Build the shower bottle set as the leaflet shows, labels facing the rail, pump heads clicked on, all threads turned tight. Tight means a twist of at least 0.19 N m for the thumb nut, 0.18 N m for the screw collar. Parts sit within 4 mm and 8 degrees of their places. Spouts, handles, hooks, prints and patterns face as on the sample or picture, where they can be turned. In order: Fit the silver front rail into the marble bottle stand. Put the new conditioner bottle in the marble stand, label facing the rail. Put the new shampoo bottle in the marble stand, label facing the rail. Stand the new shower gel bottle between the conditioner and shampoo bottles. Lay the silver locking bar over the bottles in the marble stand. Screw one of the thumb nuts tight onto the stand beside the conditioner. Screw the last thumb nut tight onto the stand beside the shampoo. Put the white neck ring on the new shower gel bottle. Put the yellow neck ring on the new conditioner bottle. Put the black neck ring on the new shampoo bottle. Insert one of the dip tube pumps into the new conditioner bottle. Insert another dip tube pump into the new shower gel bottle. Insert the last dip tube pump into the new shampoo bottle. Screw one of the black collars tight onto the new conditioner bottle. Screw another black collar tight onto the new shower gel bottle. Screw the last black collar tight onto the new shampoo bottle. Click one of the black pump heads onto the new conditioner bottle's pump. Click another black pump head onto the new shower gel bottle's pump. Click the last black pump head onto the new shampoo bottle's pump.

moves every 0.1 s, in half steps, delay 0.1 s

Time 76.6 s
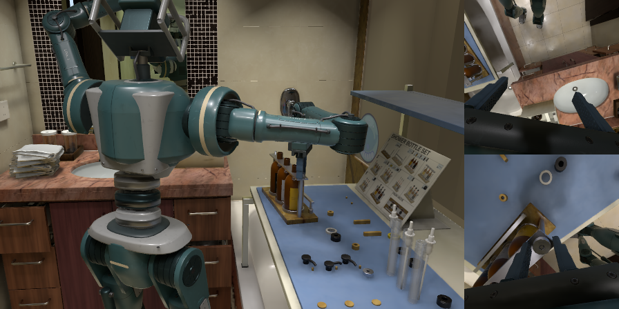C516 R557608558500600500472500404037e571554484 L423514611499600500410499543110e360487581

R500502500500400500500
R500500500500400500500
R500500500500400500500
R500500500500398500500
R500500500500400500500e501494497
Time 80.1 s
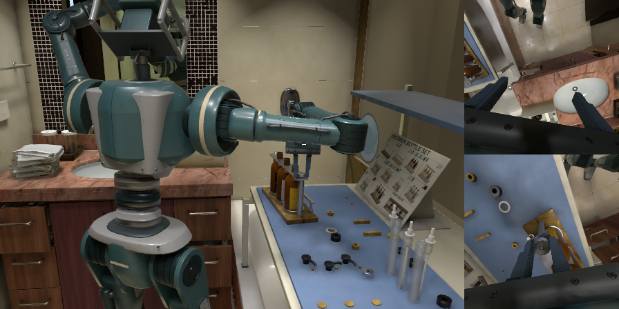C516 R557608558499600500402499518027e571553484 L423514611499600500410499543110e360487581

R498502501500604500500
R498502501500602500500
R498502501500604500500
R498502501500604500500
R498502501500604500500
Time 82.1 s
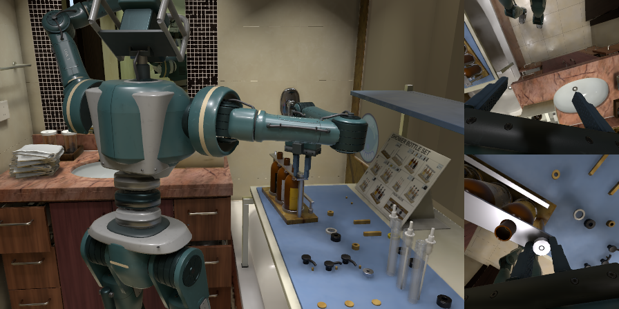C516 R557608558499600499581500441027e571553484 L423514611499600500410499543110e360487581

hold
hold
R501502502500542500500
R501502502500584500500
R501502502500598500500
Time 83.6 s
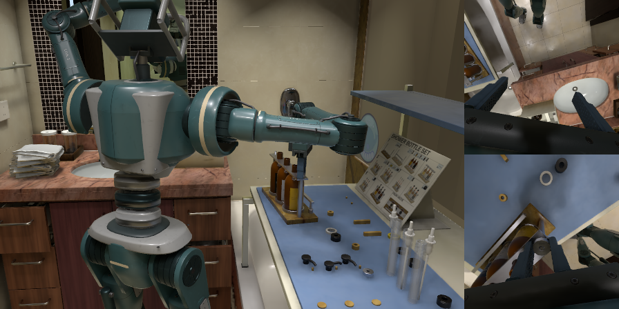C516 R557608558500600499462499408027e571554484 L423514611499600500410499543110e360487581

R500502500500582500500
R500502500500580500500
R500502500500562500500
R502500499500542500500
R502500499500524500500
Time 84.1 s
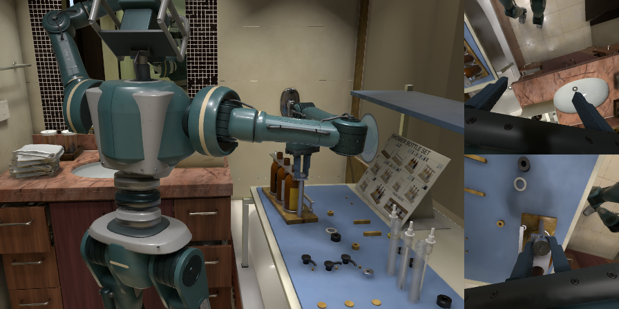C516 R557608558499600500415499447027e571555484 L423514611499600500410499543110e360487581

hold
hold
R501500502500504500514
hold
hold
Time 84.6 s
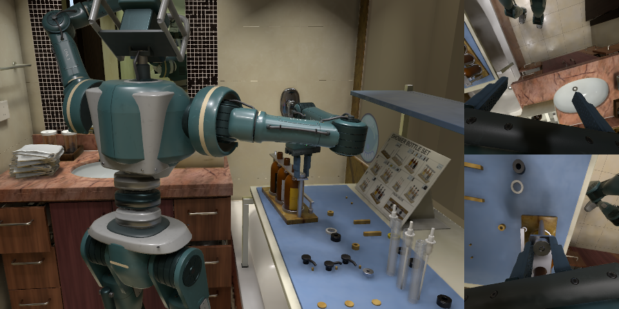C516 R557608558499600500412499453032e571555484 L423514611499600500410499543110e360487581

hold
R500498500500500500500
R499486498500492500500
R501472497500480500500e501486497
R505464491500460500500
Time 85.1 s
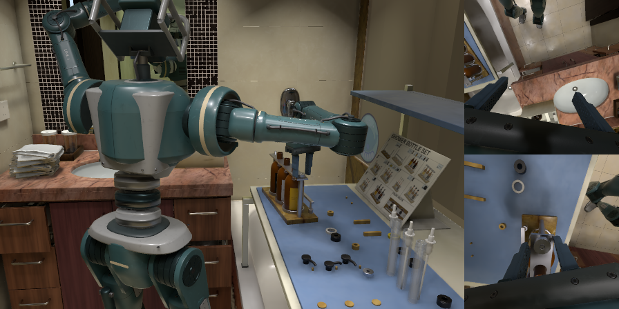C516 R557606558499600500414499450041e571554484 L423514611499600500410499543110e360487581

R508464483500444500500
R512474474500434500500
R518482467500428500500
R520492462500426500500
R519502456500428500500
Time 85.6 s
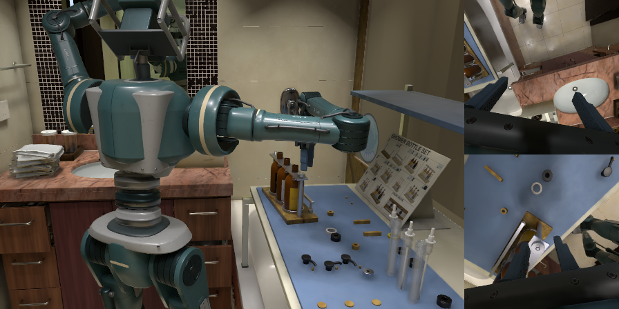C516 R560599552500600500455500411041e570551478 L423514611499600500410499543110e360487581

R519512451500428504500
R520518449499428507500
R521522446499428512500
R518528443498428514500
R517532441494430516500
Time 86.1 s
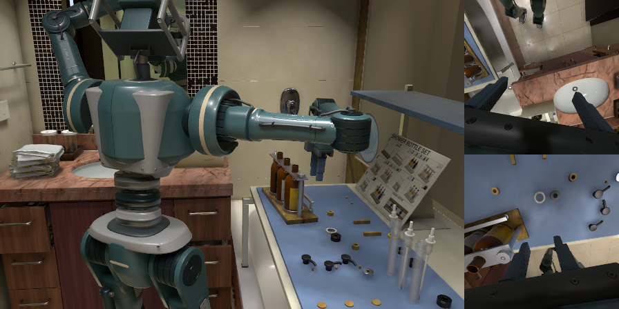C516 R566603537493600498522499402041e566547464 L423514611499600500410499543110e360487581

R518536439492430517500
R518538434490428516500
R519540432487428515500
R520544429484430512500
R523546426481432511500e499504494
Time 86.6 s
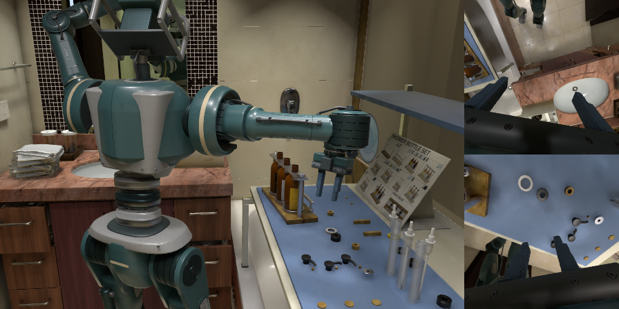C516 R570614519484597481578500438041e563545458 L423514611499600500410499543110e360487581

R526546424478432510500e498506496
R528546423479432507500e498500496
R533550419484430503500e491490480
R540550420493430499500
R545548422497434499500
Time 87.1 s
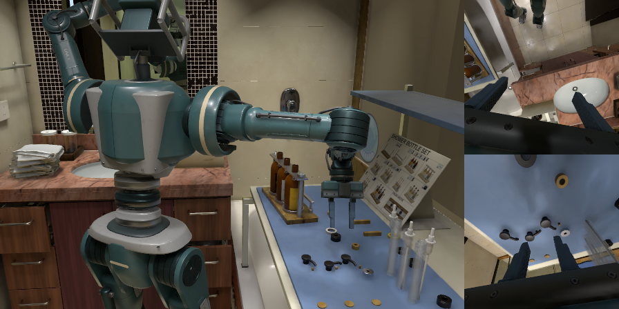C516 R578627497499591458600501499041e561544455 L424514611499600500410499543110e360487581

R548548423500438500500
R546542432500444500500
R541536446500450500500
R530530464500462500500
R518522481500474500500
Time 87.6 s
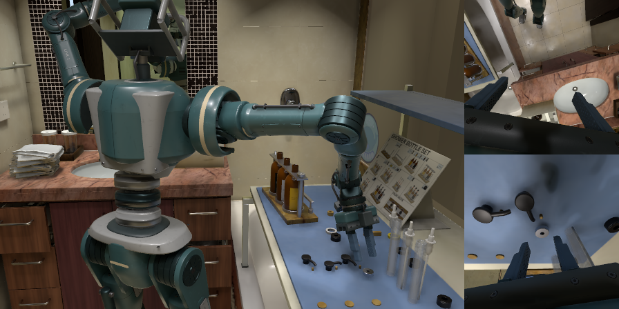C516 R589639479520591463587501550041e556537448 L423514611499600500410499543110e360487581

R507512492500486500500
hold
hold
R500508500
R500518500
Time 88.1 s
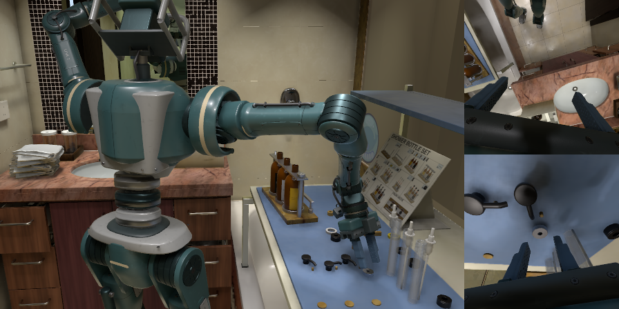C516 R590642477523591465582501558041e556537448 L423514611499600500410499543110e360487581

R500526500
R500526500
R500522500
R500514500502500499500
R500506500
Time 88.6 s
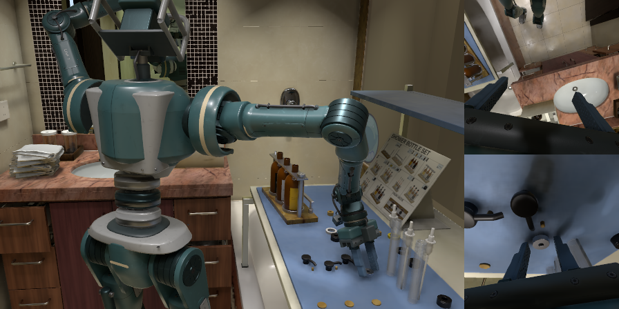C516 R590648477523591465582501558041e558539451 L423514611499600500410499543110e360487581

R500502500
hold
hold
R500500500500500500478
hold
hold
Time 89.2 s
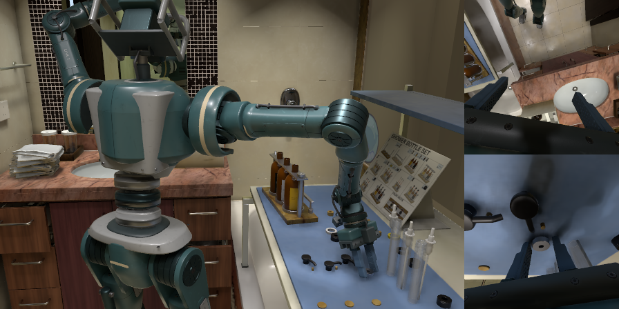C516 R590648477524591466582500557031e559540451 L423514611499600500410499543110e360487581

hold
R498496501
R498482501
R498466505500500500490
R495454518500498500500e484490481
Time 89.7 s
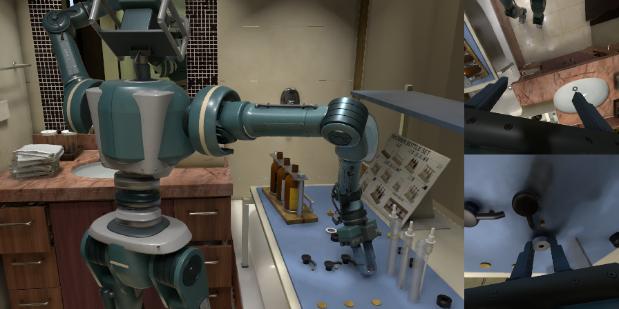C516 R590646477524591466582500557027e558539450 L424514611499600500410499543110e360487581

R490446535500492500500
R484442556500484500500
R479440574498478501500
R479442583498472501500
R479446589500464500500
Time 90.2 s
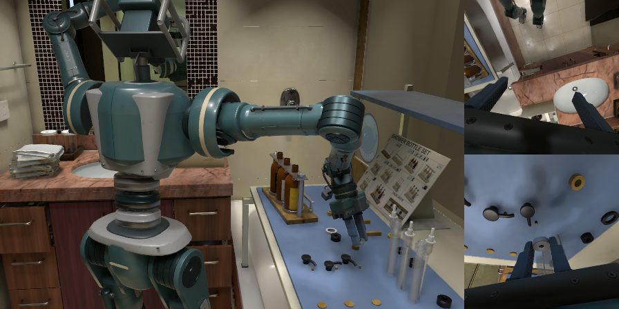C516 R586630492528591469573501568027e555537447 L423514611499600500410499543110e360488581

R482448590500458500500
R482450590500456500500
R483456587500456500500
R483458587500452500500
R484460585500452500500
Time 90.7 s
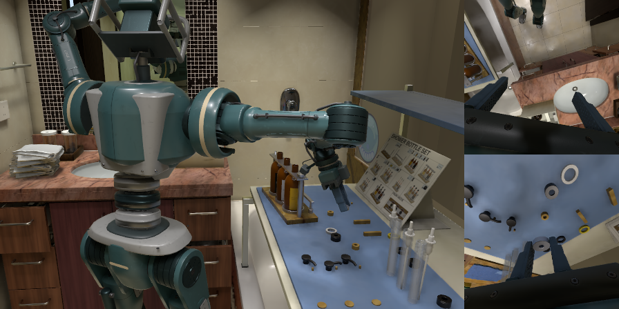C516 R582616516538591483540500592027e560541453 L423514611499600500410499543110e360488581

R483462583500454500500
R483466583500454500500
R482468581500452500500
R481470579501454502500
R481470582501454502500e517514543
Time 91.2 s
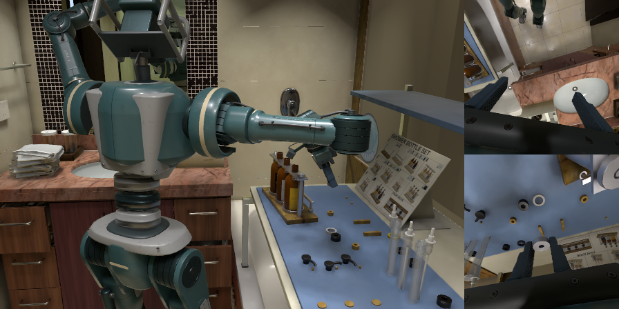C516 R578606539541591502495501600027e565548463 L423514611499600500410499543110e360488581

R479472583500452500500e517512547
R476474582502452499500e512514550
R474476582502452499500e511514552
R472478583500454500500
R470480587500454500500
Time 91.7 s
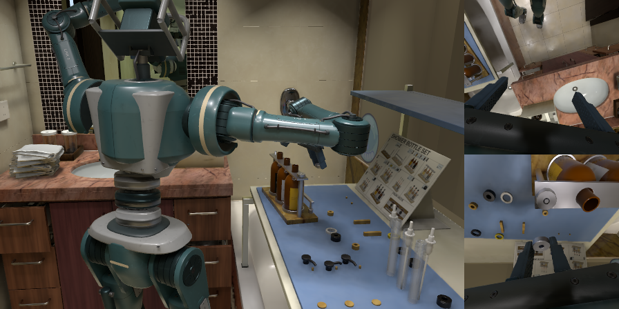C516 R572599563536591520451500587027e570552476 L423514611499600500410499543110e360487581

R468482588500454500500
R465484591500452500500
R461486593502452499500
R458490594502454499500
R454494596500456500500
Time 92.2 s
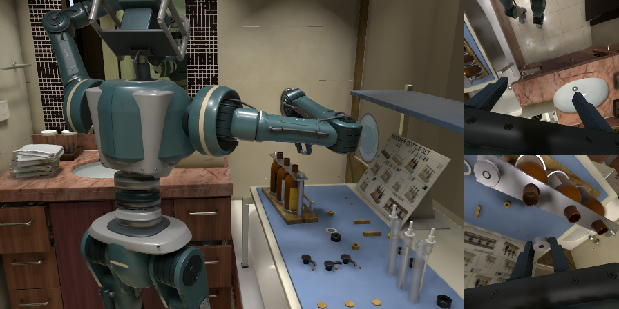C516 R563594588524591534418500557027e571556495 L423514611499600500410499543110e360487581

R452498597500458500500
R451504595501462502500
R452508593502466499500
R452512591502468499500
R454518581500474500500
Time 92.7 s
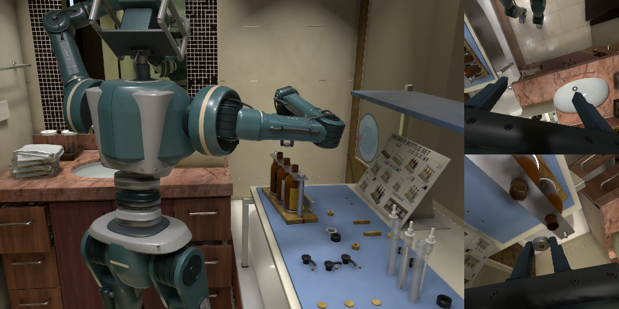C516 R550595615510591540403500523027e567559519 L423514611499600500410499543110e360487581

R459520568500480500500
R472520544502486499500
R484518527502492499500
R494512511
hold
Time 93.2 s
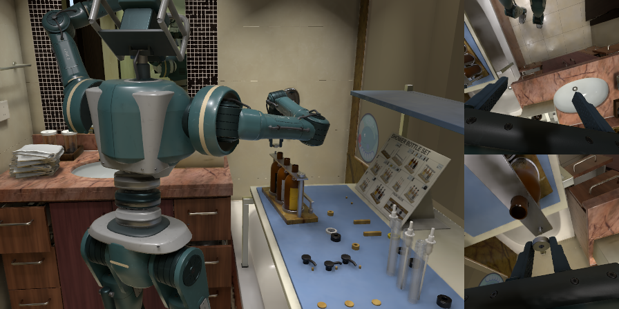C516 R542600629504591541400500509027e560561533 L423514611499600500410499543110e360487581

hold
hold
R499508498499498503500
R499516498
R500520500
R500522500
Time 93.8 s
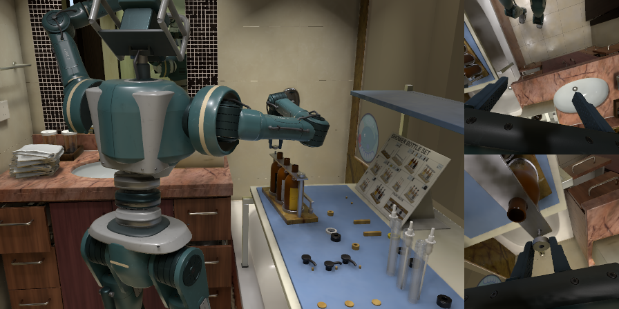C516 R542602629503591541400499508027e559562533 L423514611499600500410499543110e360487581

R500518500
R500514500
R500508500
hold
hold
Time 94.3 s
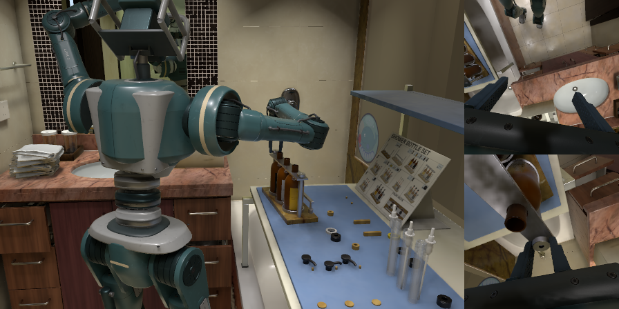C516 R542606629503591541400499508027e559564533 L423514611499600500410499543110e360487581

R499500498500500500510
hold
hold
R500498500
R501500502496500500500
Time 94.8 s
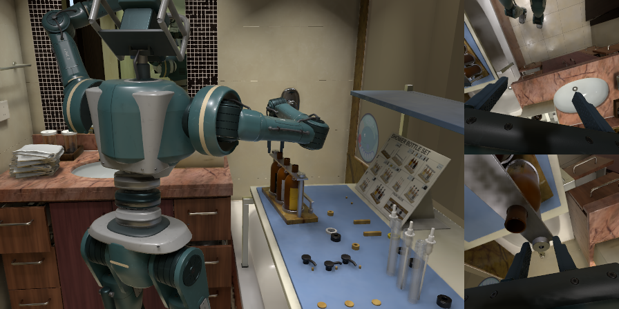C516 R542606628503591541400499508037e559564533 L423514611499600500410499543110e360487581

R501502502483498501500
R500504500470494501500
R499502498465490501500
R499502498465490501500
R499502498473494499500
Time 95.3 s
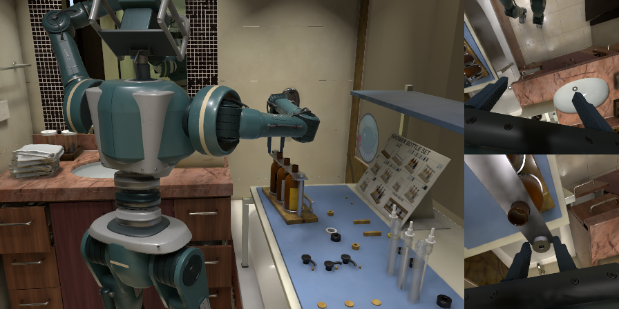C516 R542607628500598520400499503037e554561541 L423514611499600500410499543110e360487581

R493502499480496500500e474470530
R495500498485496500500e483436525
R504496498491500500500e491440518
R506496499497502499500
R502502499
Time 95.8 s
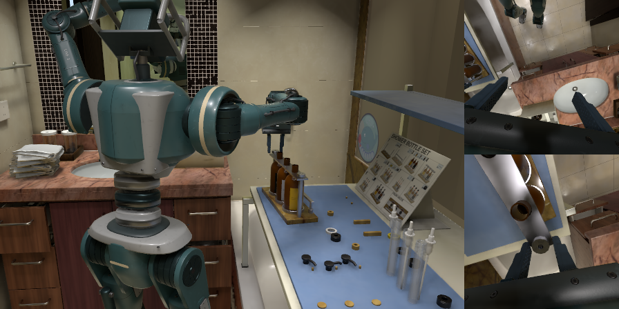C516 R542607628500600504400500501037e548549550 L423514611499600500410499543110e360487581

hold
R500500500
hold
hold
R500500500500500500482
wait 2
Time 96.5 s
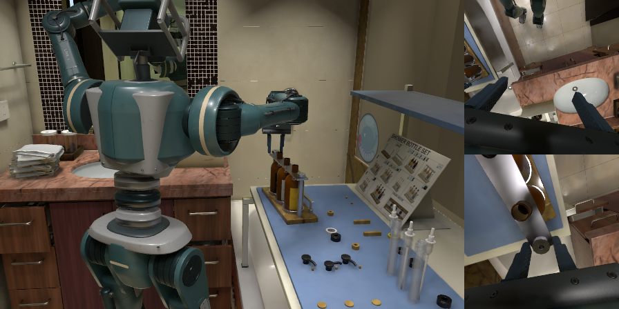C516 R542607628500600505400500500034e548549550 L423514611499600500410499543110e360487581

hold
hold
R500502500500526500500
R500504500500570500490
R502504499500596500500
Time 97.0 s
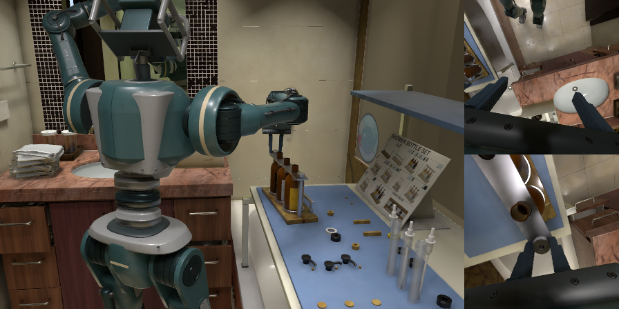C516 R542607628500600505400500508027e548549550 L423514611499600500410499543110e360487581

R502504499500602500500
R502504499500604500500
R502504499500604500500
R501504497500604500500
R501504497500604500500
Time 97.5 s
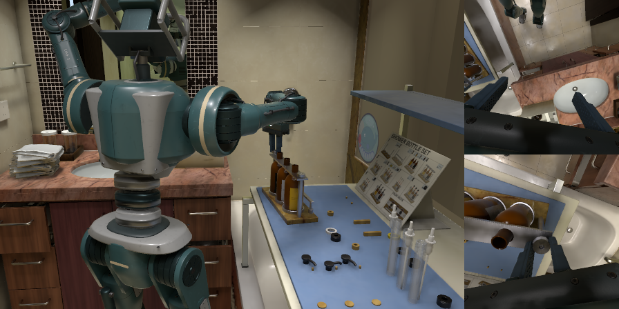C516 R543607628504600503448500586027e547549551 L423514611499600500410499543110e360487581

R501504497500604500500
R501504497500604500500
R499504498500602500500
R499504498500604500500
R499504498500604500500
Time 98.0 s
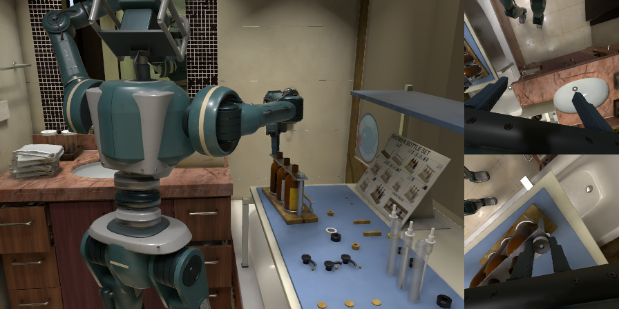C516 R543607627505600498542500591027e544549553 L423514611499600500410499543110e360487581

R499504498500604500500
R499504498500604500500
R499504498500604500500
R499504498500604500500
R497504499500604500500
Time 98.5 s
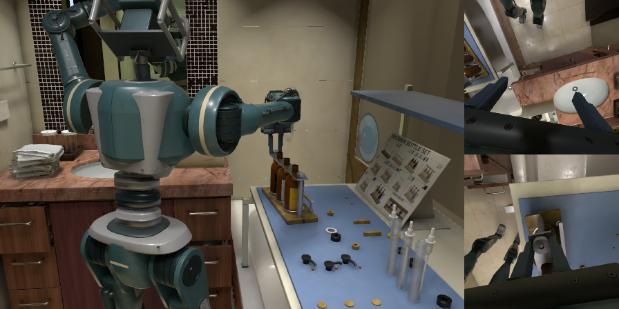C516 R542607627502600495597499524027e543549554 L423514611499600500410499543110e360487581

R497504499500604500500
R497504499500604500500
R497504499500604500500
R498504501500604500500
R498504501500604500500
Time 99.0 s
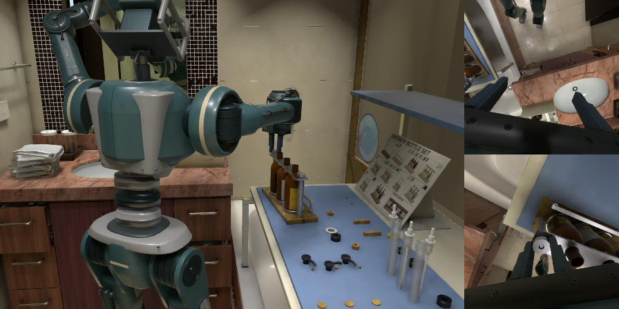C516 R542607627497600496566499425027e544550553 L423514611499600500410499543110e360487581

R498504501500604500500
R498504501500604500500
R498504501500602500500
R500504500500602500500
R500504500500604500500e509510491
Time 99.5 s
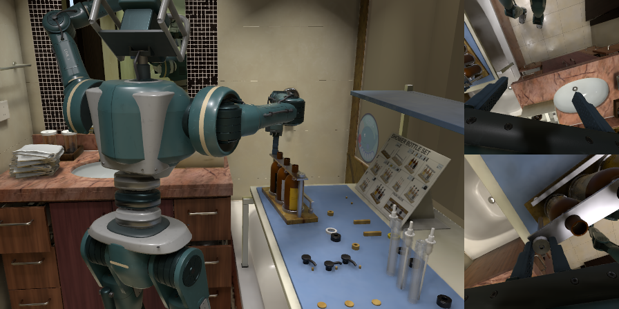C516 R542607628496600500475499403027e546550552 L424514611499600500410499543110e360487581

R500504500500604500500
R500502500500602500500
R500500500500576500500
R500500500500534500500
hold
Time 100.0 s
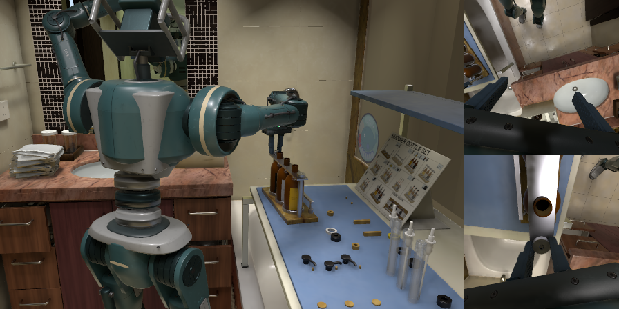C516 R542607628498600504408499460027e547551550 L423514611499600500410499543110e360487581

hold
R500500500500500500510
hold
hold
hold
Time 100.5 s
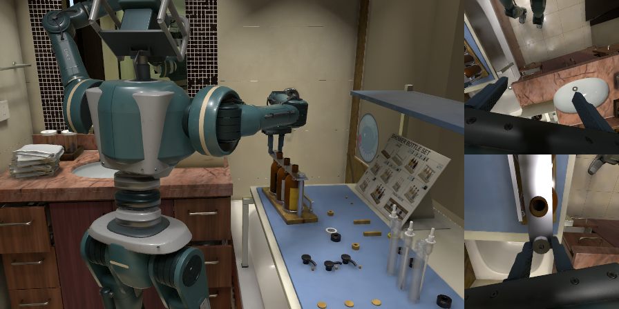C516 R542607628498600504407499463036e547551550 L423514611499600500410499543110e360487581

R500500500500490500500
R499500498499450498500
R499500498499412498500
R499500498499396498500
R499500498499392498500
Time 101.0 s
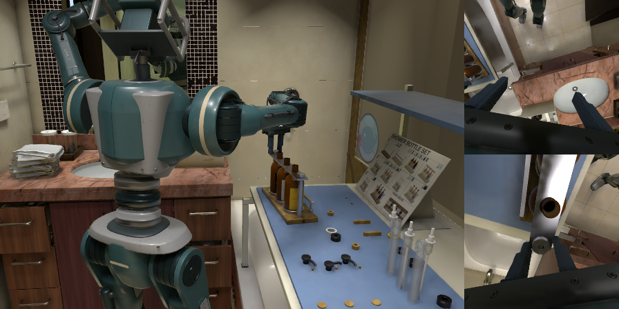C516 R542607628497600502426500433037e547551551 L423514611499600500410499543110e360487581

R499500498499394498500
R500500500499394498500
R502500499499392498500
R502500499500392500500
R500500500501392502500
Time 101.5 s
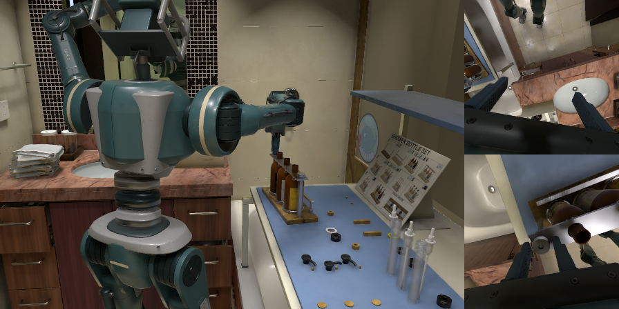C516 R542607627498600499518499402037e545551552 L423514611499600500410499543110e360487581

R500500500500394500500
R500500500502394499500
R500500500500392500500
R502500499500392500500
R500500500500392500500
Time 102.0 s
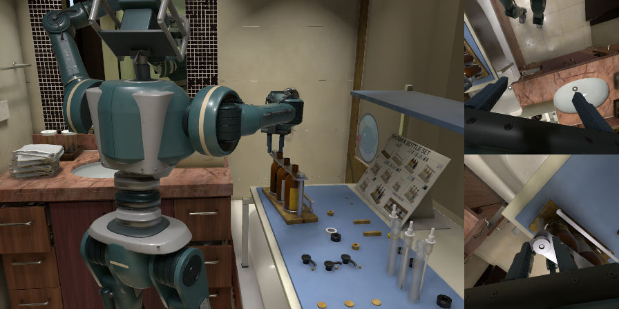C516 R542608627500600497593499464037e544551553 L423514611499600500410499543110e360487581

R500500500500394500500
R500500500500392500500
R503500501500392500500
R503500501500394500500
R500500500500394500500
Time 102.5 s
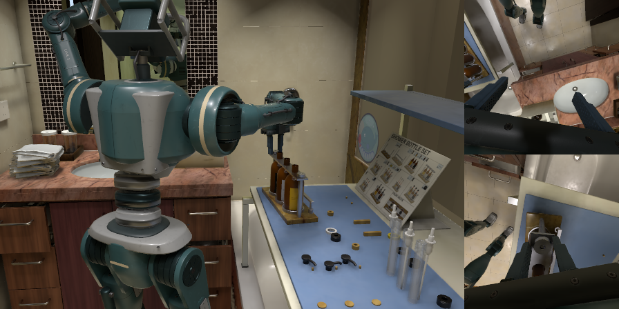C516 R542607627502600498579500561037e545550553 L423514611499600500410499543110e360487581

R500500500500392500500
R500500500498394501500
R500500500498394501500
R500500500500392500500
R501500502500392500500
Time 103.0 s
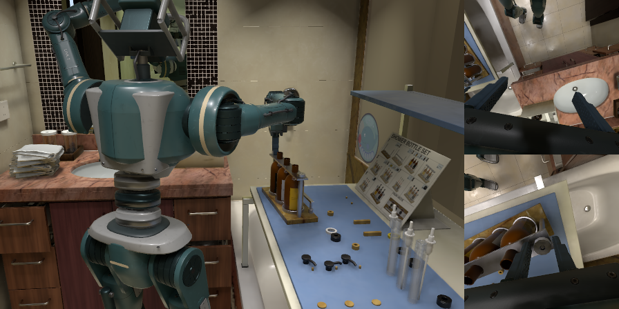C516 R542607627502600500490501599037e546550552 L423514611499600500410499543110e360487581

R499500503500394500500
R498500501500394500500
R500500500500394500500
R500500500500402500500
R500500500500442500500
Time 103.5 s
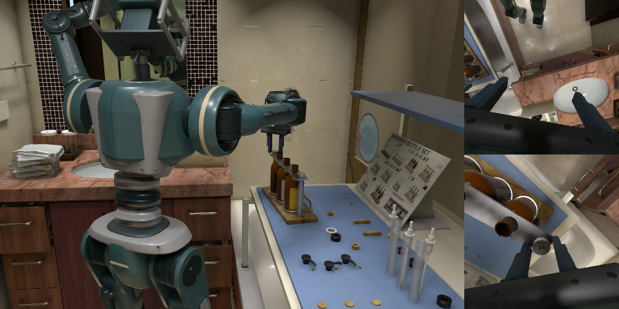C516 R542607628501600502410500543037e547550551 L423514611499600500410499543110e360487581

hold
hold
R500500500498502501482
hold
R499500498500500500500
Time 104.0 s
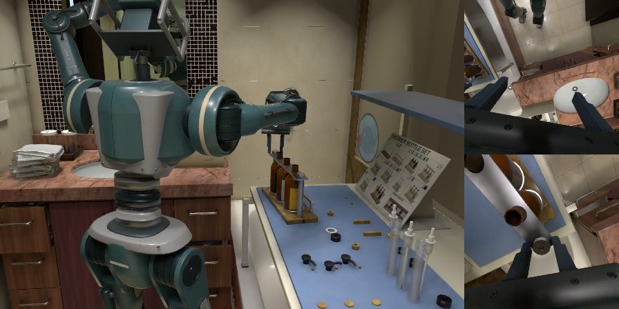C516 R542607628501600502402500519032e546550551 L423514611499600500410499543110e360487581

hold
hold
R499502498500528500500
R500504500500572500500
R500504500500600500500
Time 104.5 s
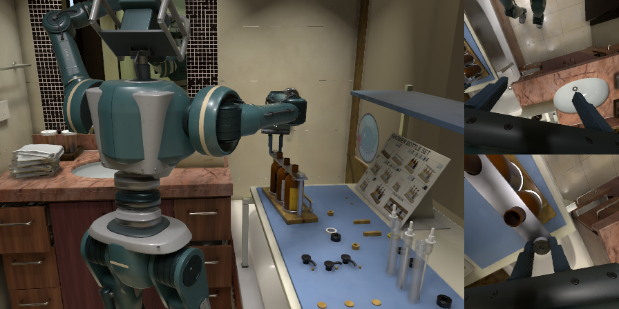C516 R542607628501600502404500527027e547550551 L423514611499600500410499543110e360487581

R499504498500608500500
R499504498500608500500
R499504498500606500500
R499504498500608500500
R499504498500608500500
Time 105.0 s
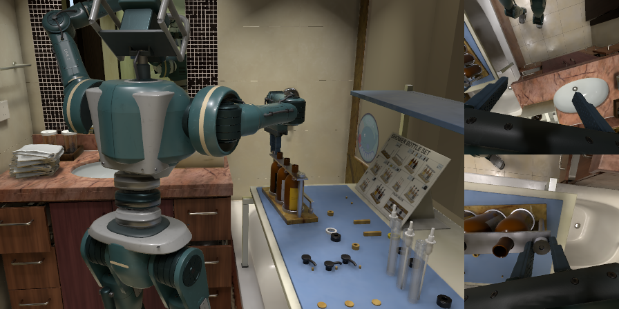C516 R542607628502600501469500595027e546550552 L423514611499600500410499543110e360487581

R499504498500610500500
R499504498500608500500
R499504498500608500500
R499504498500608500500
R499504498500608500500
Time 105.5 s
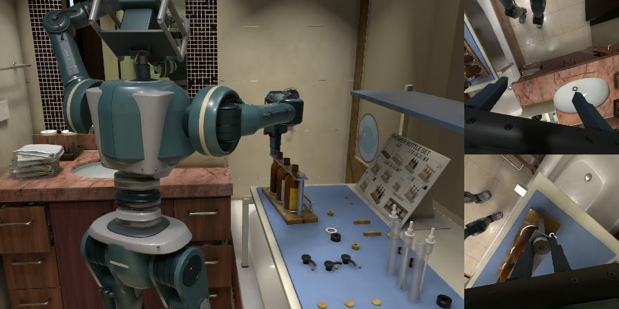C516 R542607627502600498565500576027e544550553 L423514611499600500410499543110e360487581

R499504498500608500500
R499504498500610500500
R499504498500608500500
R499504498500608500500
R499504498500608500500
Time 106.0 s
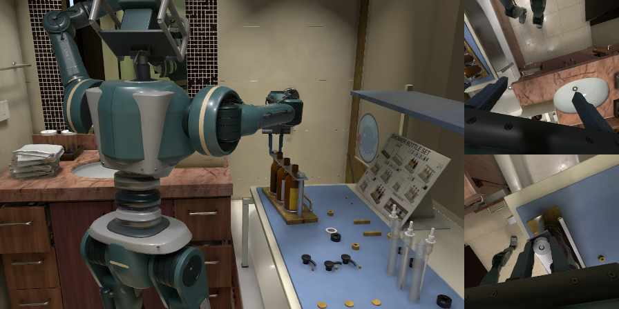C516 R542608627500600498599500484027e544551553 L423514611499600500410499543110e360487581

R499504498500610500500
R499504498500608500500
R499504498500608500500
R499504498500608500500
R499504498500610500500
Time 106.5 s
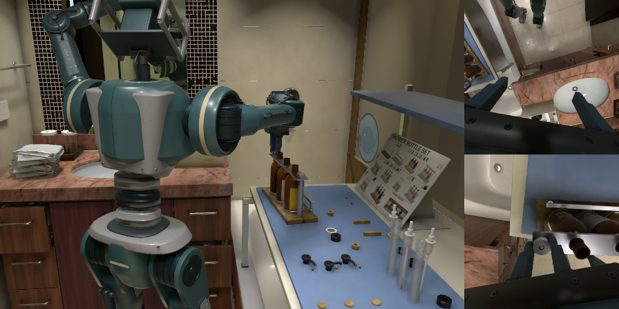C516 R542608627499600499538500408027e545552552 L423514611499600500410499543110e360487581

R499504498500608500500
R499504498500608500500
R499504498500608500500
R499504498500608500500e506496493
R499502498500608500500
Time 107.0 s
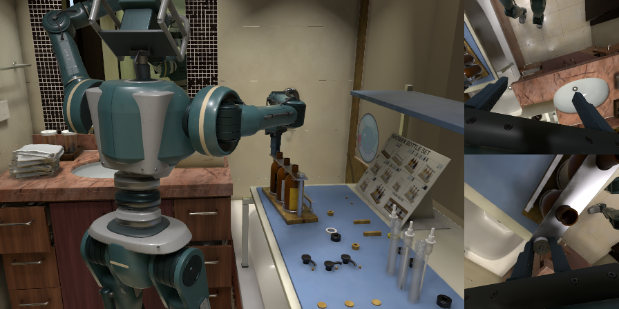C516 R542608628499600501440500420027e546552551 L423514611499600500410499543110e360487581

R499500498500580500500
R499500498500536500500
hold
hold
R499500498500500500510
